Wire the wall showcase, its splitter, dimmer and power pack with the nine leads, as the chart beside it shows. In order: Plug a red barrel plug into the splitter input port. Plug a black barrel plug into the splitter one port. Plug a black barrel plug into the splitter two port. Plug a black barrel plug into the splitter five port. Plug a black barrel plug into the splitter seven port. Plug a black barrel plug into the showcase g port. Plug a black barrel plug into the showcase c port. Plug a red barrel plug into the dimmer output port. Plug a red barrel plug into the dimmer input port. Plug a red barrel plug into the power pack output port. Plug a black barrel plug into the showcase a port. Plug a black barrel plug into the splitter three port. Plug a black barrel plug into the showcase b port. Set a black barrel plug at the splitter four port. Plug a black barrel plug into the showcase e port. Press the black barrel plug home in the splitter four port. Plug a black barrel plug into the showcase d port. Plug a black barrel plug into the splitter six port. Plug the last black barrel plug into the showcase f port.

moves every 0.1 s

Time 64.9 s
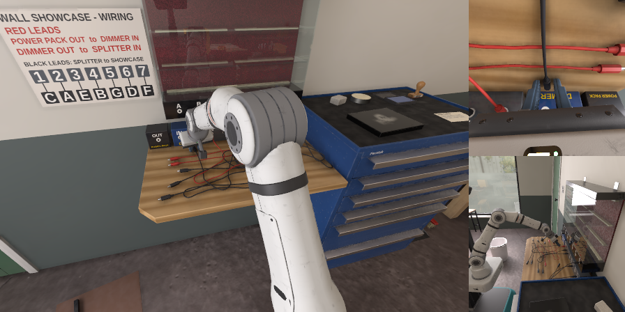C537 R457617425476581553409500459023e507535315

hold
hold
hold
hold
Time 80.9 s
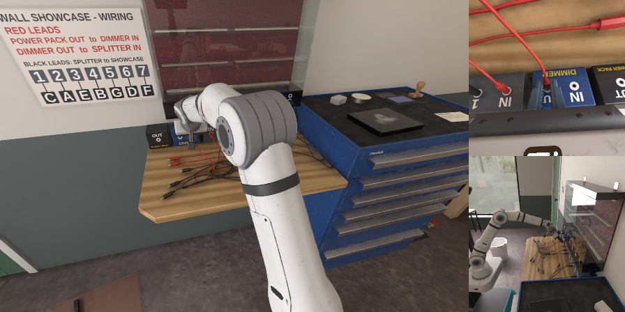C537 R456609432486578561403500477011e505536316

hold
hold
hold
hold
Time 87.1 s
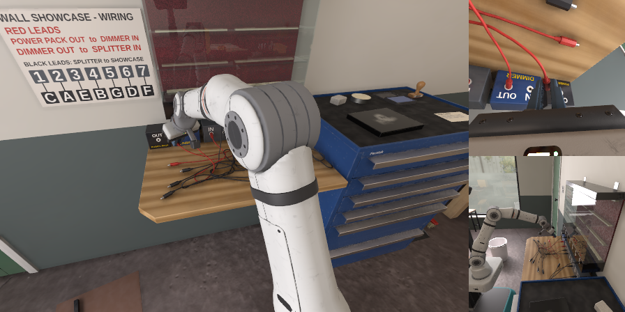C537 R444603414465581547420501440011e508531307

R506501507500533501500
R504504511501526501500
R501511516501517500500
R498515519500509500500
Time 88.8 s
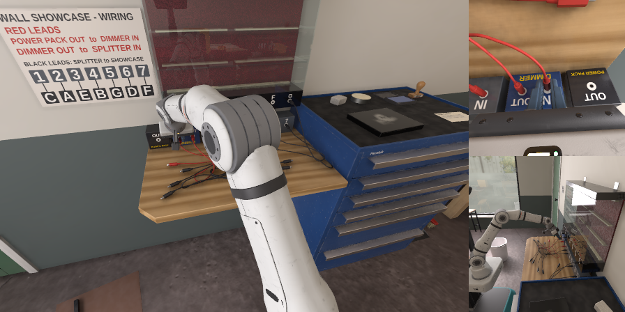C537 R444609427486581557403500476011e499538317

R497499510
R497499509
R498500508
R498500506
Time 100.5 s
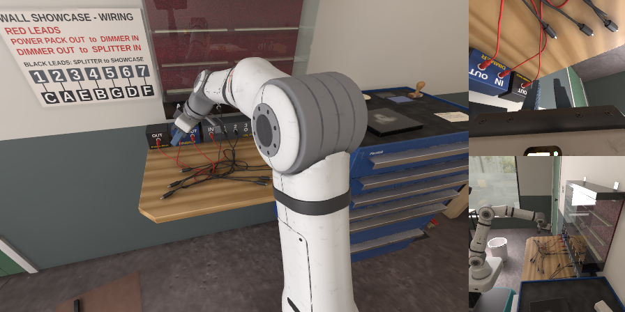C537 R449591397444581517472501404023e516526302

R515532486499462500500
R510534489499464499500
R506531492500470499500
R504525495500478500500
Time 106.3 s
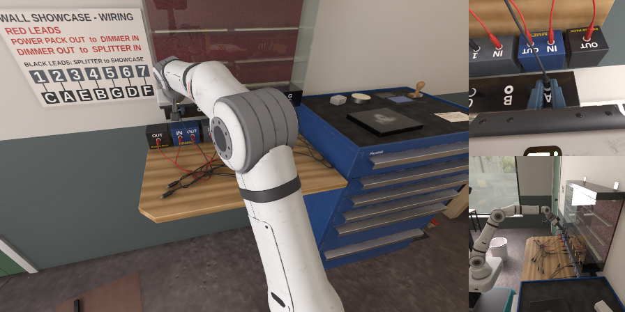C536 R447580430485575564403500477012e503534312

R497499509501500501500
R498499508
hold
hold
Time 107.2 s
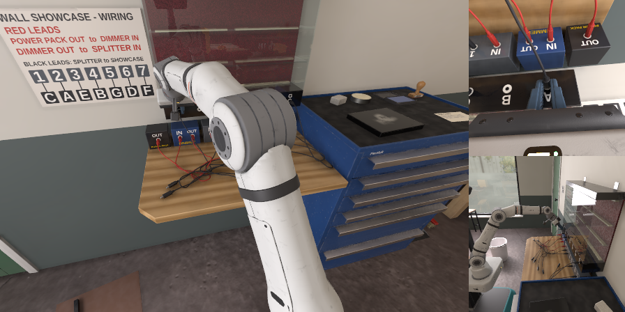C537 R447580431484574565403500477012e503534312

R500499498500500500511
hold
hold
hold
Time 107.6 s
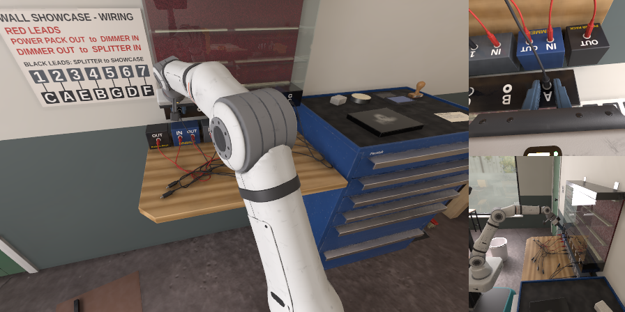C537 R447580431484574565403500477023e503534312

hold
hold
R501495496500500500497
R503490491
R508482481500502500500
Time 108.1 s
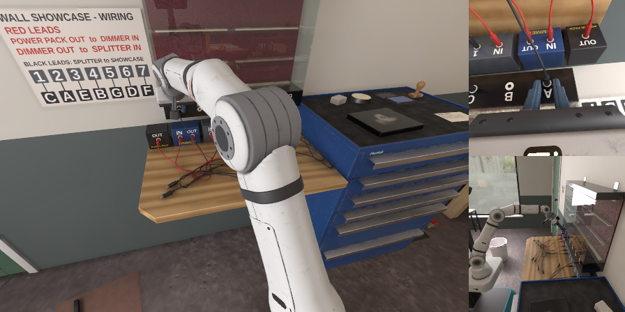C537 R448577428485574565403500477020e504533311

R514480474500506500500
R524487471499513500500
R534500471498521499500
R546515470498529499500
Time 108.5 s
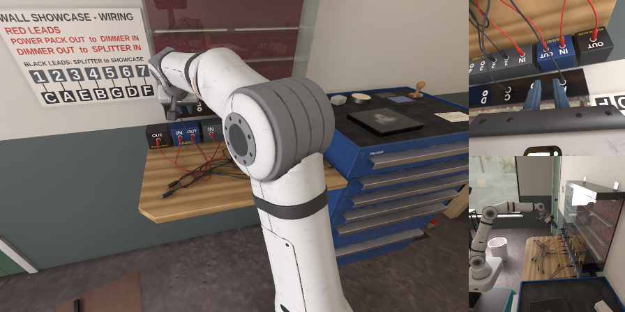C537 R458574417499575566400500498020e509528301

R553522468498535500500
R559524466498538500500
R561522466497539500500
R563518466497540501500
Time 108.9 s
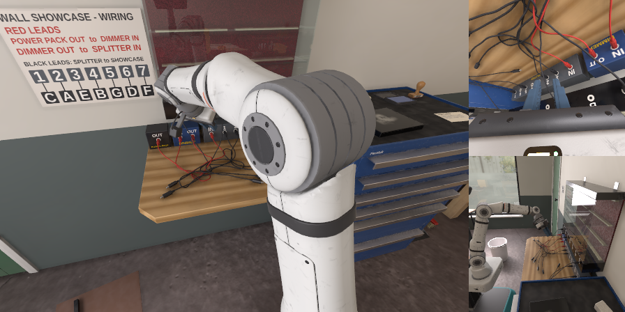C537 R482583403530578556412499548020e513524293

R564514467497540501500
R565512468498540501500
R563512469498540501500
R556519471498541502500
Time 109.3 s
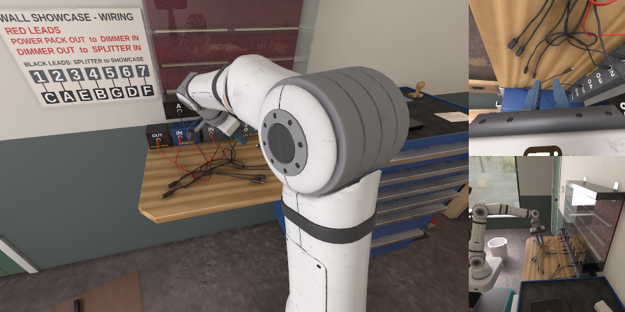C537 R507588390552580531450499587020e517523291

R547527475498542502500
R535535480498540502500
R524539484499536501500
R514535489500527501500
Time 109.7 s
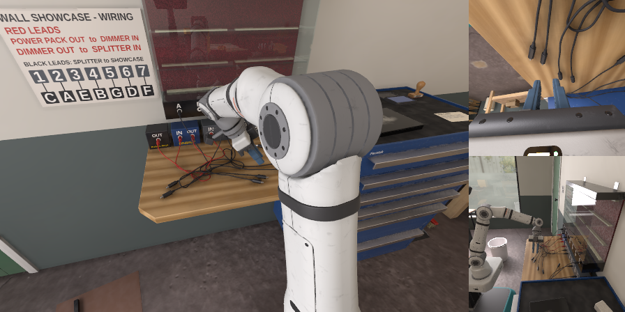C537 R520603383557582500501500600020e518525299

R507526493500519501500
R503515497500511501500
R500507499
hold
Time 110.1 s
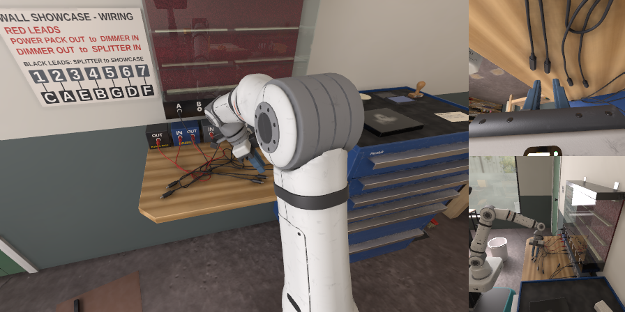C537 R521608381556582492514500599020e517527304

hold
hold
R500504501500502500497
R500509502500505500500
R500516503500508500500
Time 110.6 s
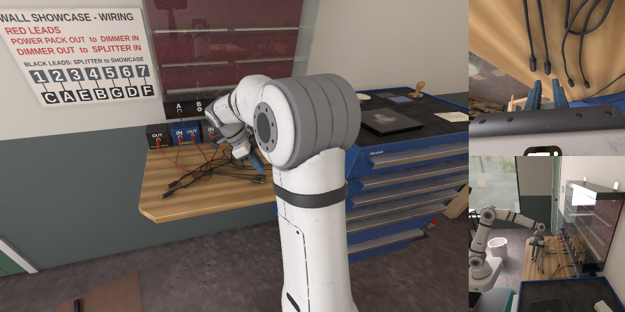C537 R521610382556582491517500598017e517528305

R500520503500509500500
R501519502500506500500
R500516500
R500509499
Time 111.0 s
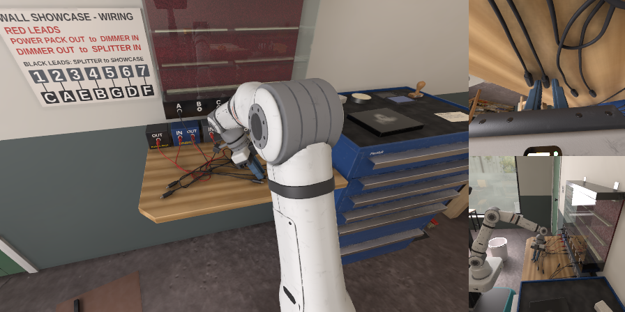C537 R521617383555582486526500597017e516530310

R499505500
hold
hold
R500502501500500500483
hold
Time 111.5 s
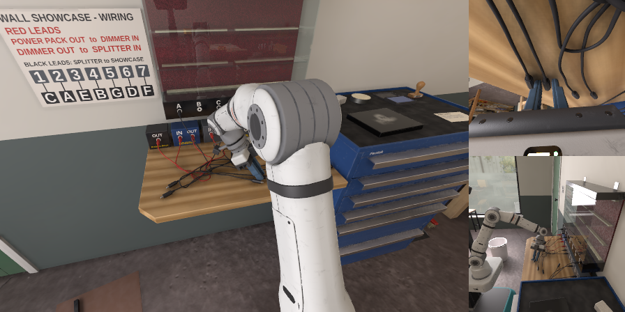C536 R521618383555582485526500597017e515531311

hold
hold
hold
hold
R500496500
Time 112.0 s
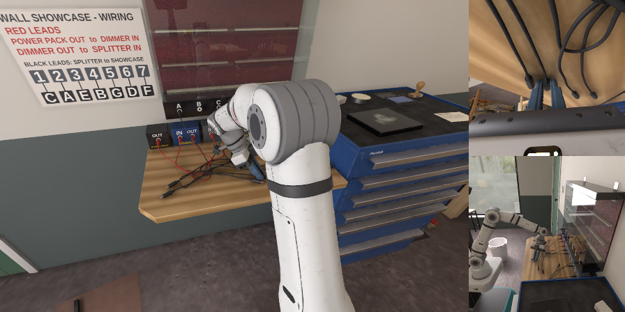C536 R521618383555582485526500597012e515531311

R500487500500499501500
R500471501500495501500
R500458503500489500500
R500453507500478499500
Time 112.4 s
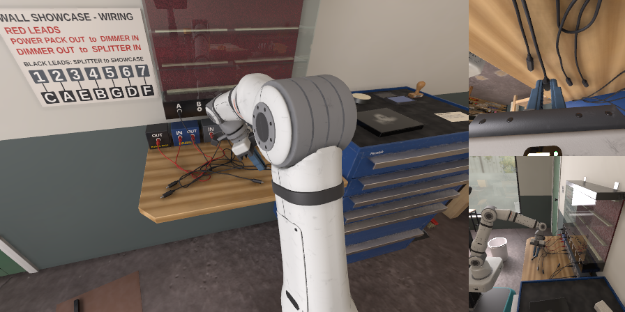C537 R521608383555583489519500598012e517528306

R500454512500467499500
R500462520500460499500
R499470528500458500500
R498480538500458500500
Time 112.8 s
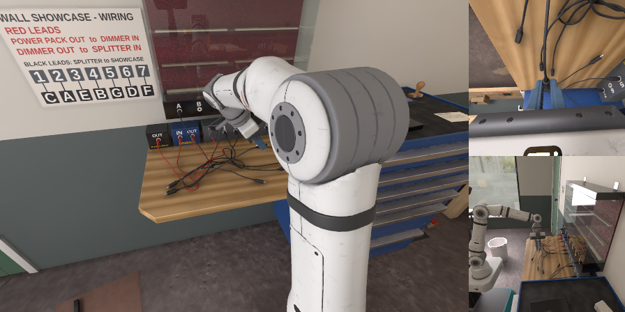C537 R521592391554582518468500595012e520523295

R498487544500458500500
R497495550501457499500
R496500552501457500500
R495507550501457500500
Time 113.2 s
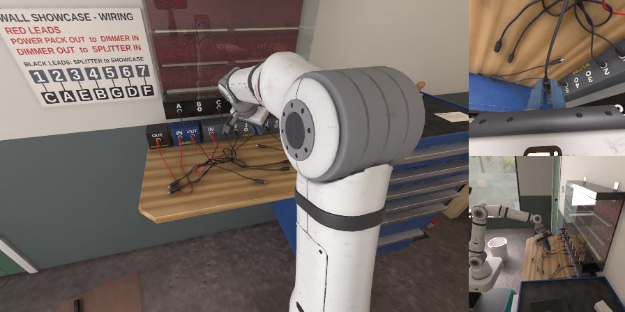C537 R519589412532582548416501554012e523523295

R495512546501458501500
R494518539501460501500
R493522532501463501500
R492527528501466501500
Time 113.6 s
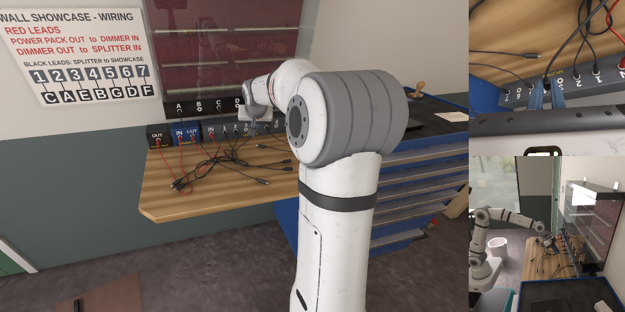C537 R517595426506581558400501509012e526525302

R491532527501470501500
R492532526501478501500
R493527524501488501500
R495517517
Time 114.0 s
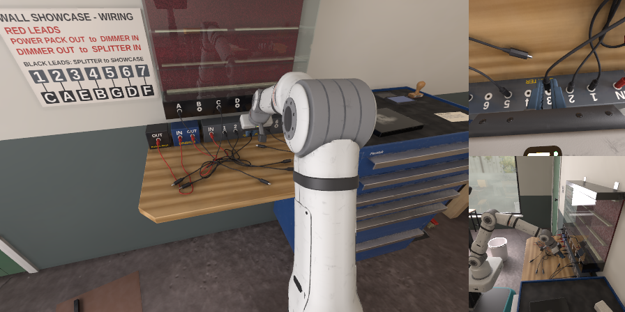C537 R514608437486580558403500477012e527531314

R497509509500499500500
R499503503
hold
hold
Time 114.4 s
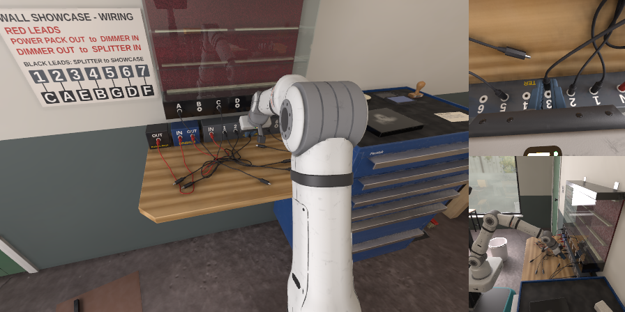C537 R513609439486580558403500476012e527532317

R500499500
hold
hold
hold
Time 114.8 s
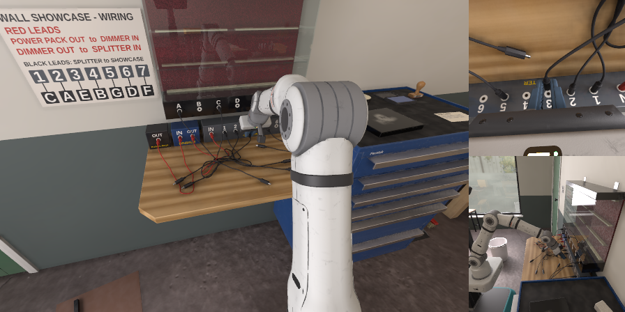C537 R513609439486580558403500477012e527532317

hold
hold
hold
hold
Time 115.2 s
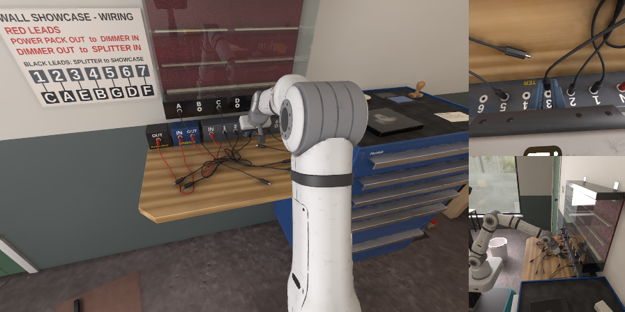C537 R513609439486580558403500477012e527532317

hold
R499499504
R498499508
R497499510
R497499510
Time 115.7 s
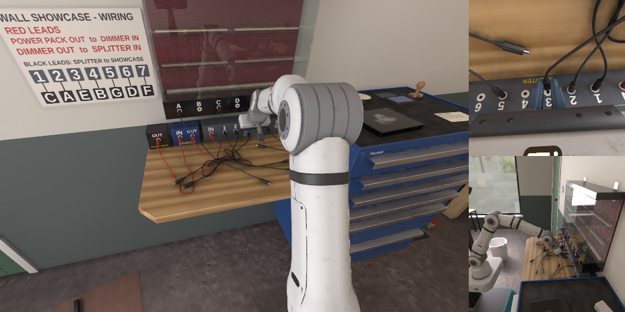C537 R513609441486581558403500477012e527534319

R497499510
R498500509
R498500509
R497500511
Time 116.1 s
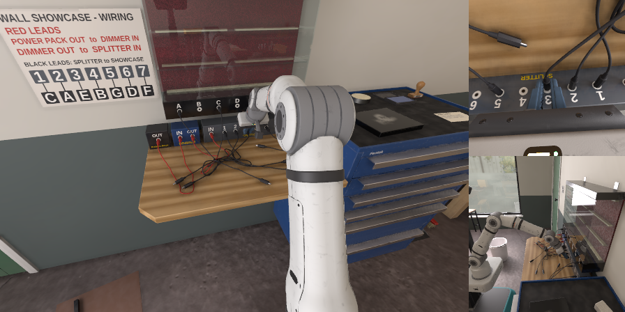C536 R512609444486581557403500477012e526535322

R497500510
R498500509
R498500506
hold
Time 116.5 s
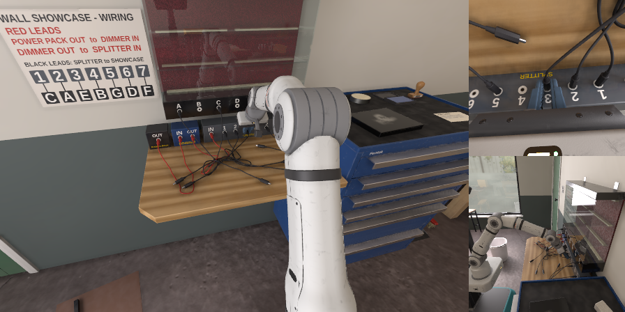C536 R511609446486581556403500476012e526536323

hold
R499500502
R500500499
hold
R500500499
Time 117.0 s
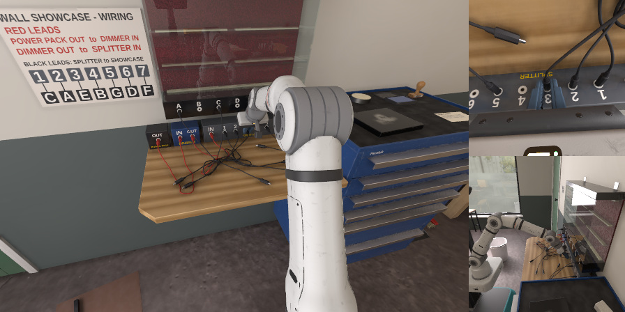C537 R512609445486580558403500477012e526536322

hold
hold
R500500499500500500511
hold
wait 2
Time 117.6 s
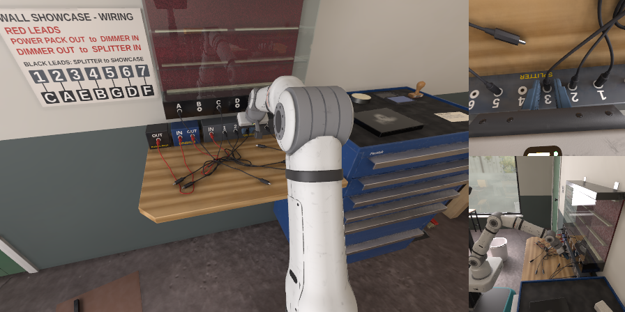C537 R512609445486580558403500477023e526536322

hold
hold
R501495496
R502489491
R504478482500498500500
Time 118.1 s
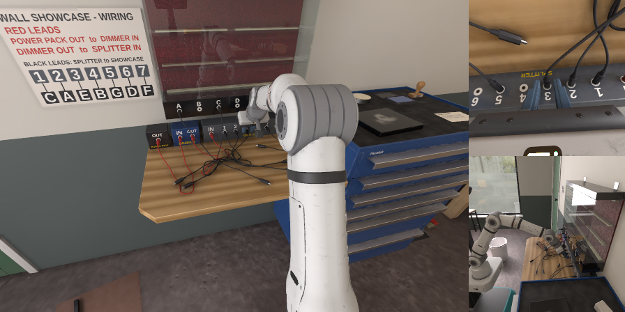C537 R512606443486580558403500477023e526534320

R505469475500495500500
R503458467500487500500
R498453461499478500500
R488456455499468500500
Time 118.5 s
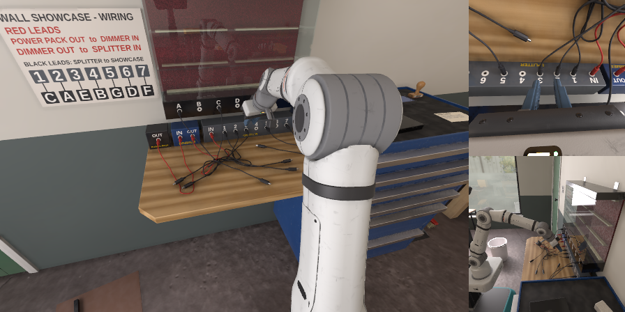C537 R512589429474581553410500456023e529528307

R476462451499463500500
R463474450500462500500
R454484450500463500500
R449494452499465500500
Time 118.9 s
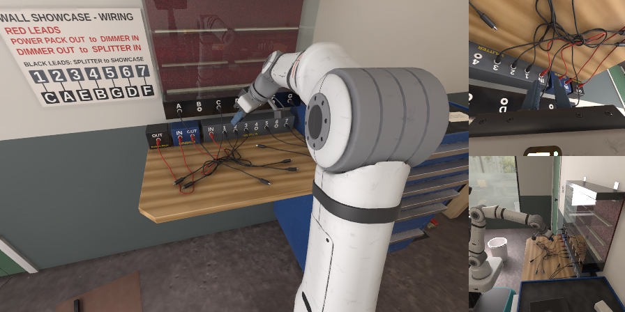C537 R500580411454581537439501421023e530523297

R448498453499467500500
R447500453499468500500
R447501453499468500500
R449506453499466500500
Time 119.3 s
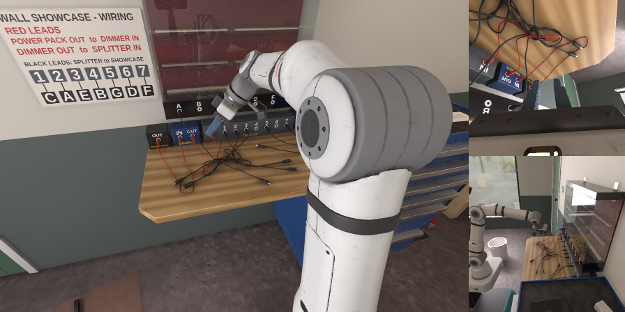C537 R479579393443581513479501402023e526522293

R453515455500464500500
R461529461500462500500
R470541468499461500500
R481549478499464500500
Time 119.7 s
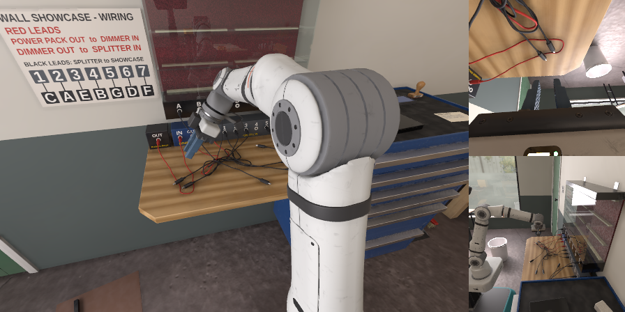C537 R461592376446582480536501407023e521524298

R490549486500470500500
R497539491500478500500
R499529495500485500500
R500515497500491500500
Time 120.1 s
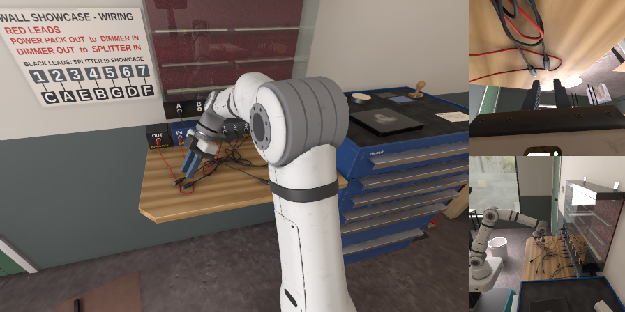C537 R460607372454582466561502421023e516529308

R500507499
hold
hold
hold
R501504500500500500495
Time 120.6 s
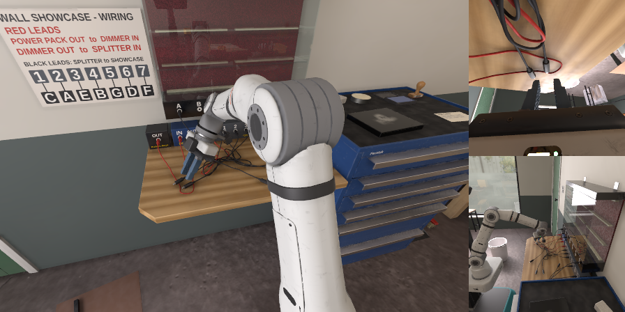C537 R460608372455582465563502422023e515530309

R501509500500499500500
R501516501
R501520501500499500500
R501520500500499500500
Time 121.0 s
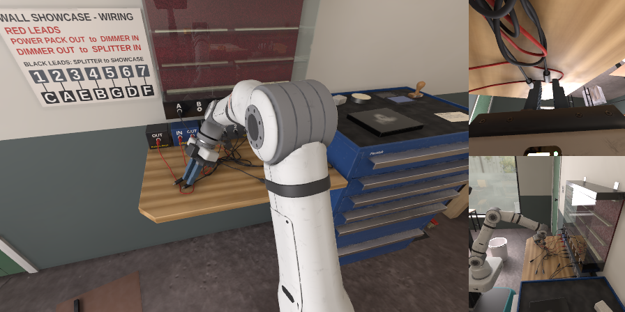C537 R460615373455582465564502423018e515531312

R500515500
R500509500
hold
R500502500
hold
